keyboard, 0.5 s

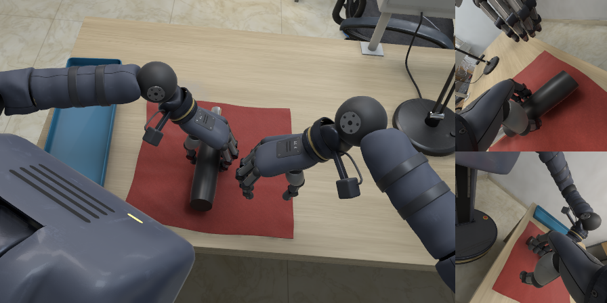R 120 687 416, -1 100 0, -100 -1 8, 50, tips 15 14 124, 21 79 126, 4 80 125, -12 80 122, -28 82 110. L 15 786 545, 0 100 0, -99 0 17, 44, tips 15 -17 124, 21 -76 125, 4 -75 126, -13 -74 122, -27 -71 109. Camera 821, 6 81 59, 100 -7 0

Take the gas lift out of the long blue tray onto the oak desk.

L> f11 z5 thumb 1 33 8 index 0 -18 3 middle 0 -13 3 ring 0 -8 1 little 0 -3 0
